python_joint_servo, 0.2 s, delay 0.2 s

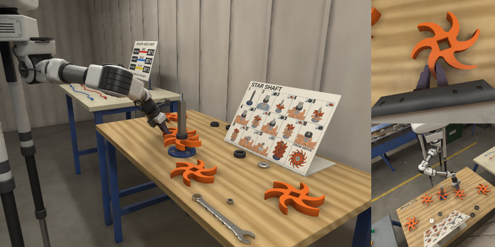R joints 48 88 -112 121 -135 56 67, 734 118 18, 50 20 -84, 38 -92 1, 16. Torso joints 629. Base. Camera 471 -1142 446, 26 92 -29, 96 -28 0
arm.servo_j([0.845, 1.535, -1.956, 2.113, -2.357, 0.975, 1.165])
arm.gripper.move(0.016)
torso.move(0.629)
base.move(0.000, 0.000, 0.000)

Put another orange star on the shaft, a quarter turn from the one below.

arm.servo_j([0.854, 1.570, -1.916, 2.139, -2.305, 0.992, 1.154])
arm.gripper.move(0.000)
